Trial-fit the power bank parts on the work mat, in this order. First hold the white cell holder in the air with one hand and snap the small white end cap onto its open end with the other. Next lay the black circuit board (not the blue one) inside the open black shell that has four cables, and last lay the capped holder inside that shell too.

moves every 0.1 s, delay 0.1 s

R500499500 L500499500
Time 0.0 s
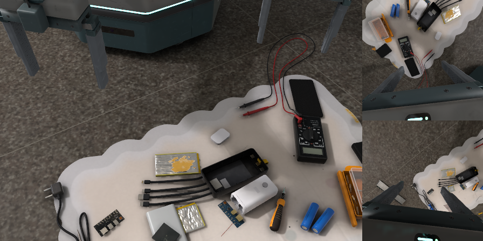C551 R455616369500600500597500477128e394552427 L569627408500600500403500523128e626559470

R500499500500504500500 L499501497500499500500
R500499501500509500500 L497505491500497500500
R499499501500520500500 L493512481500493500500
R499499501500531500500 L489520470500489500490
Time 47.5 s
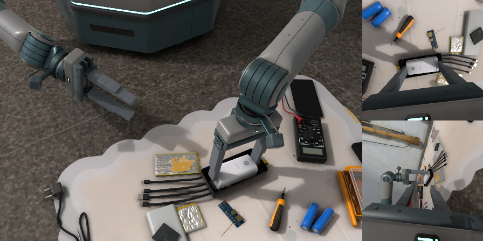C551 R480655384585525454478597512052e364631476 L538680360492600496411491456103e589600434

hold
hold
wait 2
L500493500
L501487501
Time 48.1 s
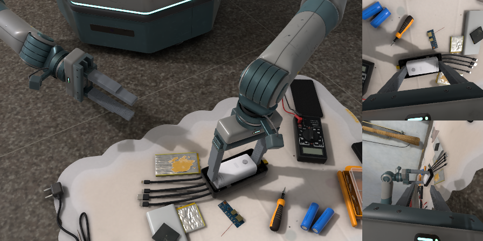C551 R480655384585525454478597512052e364631476 L538679360492600496410491457109e589599434

L502476503
L503466507
L504454513
L505447519
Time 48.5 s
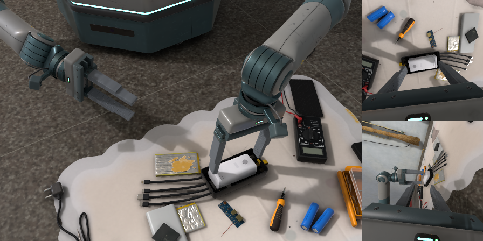C551 R480655384585525454478597512052e364631476 L539671361492600495410490457109e591597434

L505445523
L505447525
L504457521
L503468516
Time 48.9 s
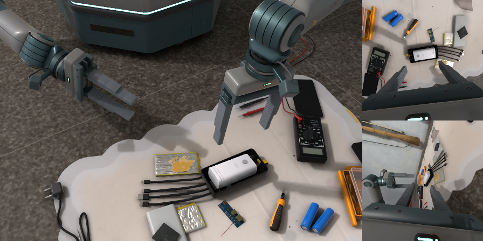C551 R480655384585525454478597512052e364631476 L541653369492600495410490457109e599589437

L501482509
hold
hold
hold
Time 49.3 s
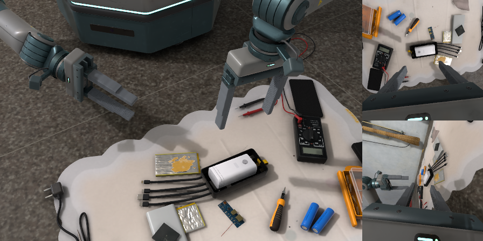C551 R480655384585525454478597512052e364631476 L541647372492600496410491457109e602586439

hold
hold
hold
hold
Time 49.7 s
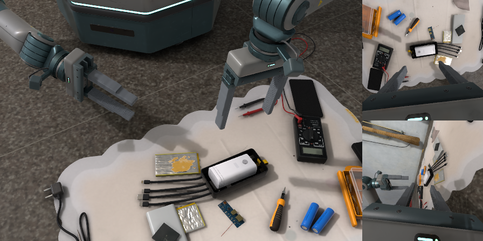C551 R480655384585525454478597512052e364631476 L541647372492600496410491457109e602586439

hold
hold
hold
hold
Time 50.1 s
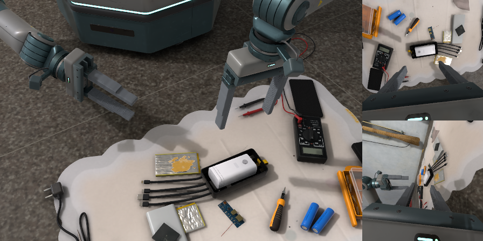C551 R480655384585525454478597512052e364631476 L541647372492600496410491457109e602586439

done
